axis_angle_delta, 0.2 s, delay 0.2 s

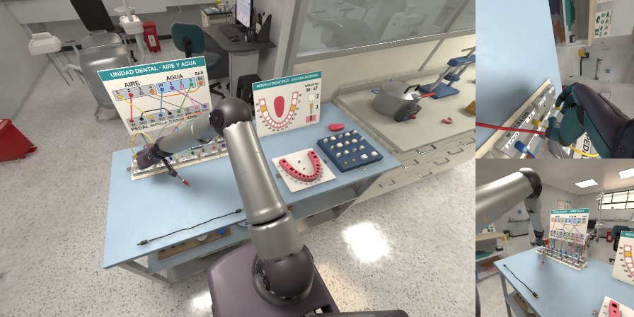R 668 317 915, 67 -4 -75, -12 98 -15, 12, tips 17 28 106, 18 66 107, 7 43 74, -10 40 66, -22 39 59. Base. Camera 15 129 1605, 60 -21 -77, -33 -94 0

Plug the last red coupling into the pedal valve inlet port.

position: -6.8 -7.7 0.6; rotation: -0.20 0.89 0.42 38.3; gripper: 1.2; thumb: 0.0 0.0 0.0; index: 0.0 0.0 0.0; middle: 0.0 0.0 0.0; ring: 0.0 0.0 0.0; little: 0.0 0.1 0.0
base: 0.0 0.0 0.0
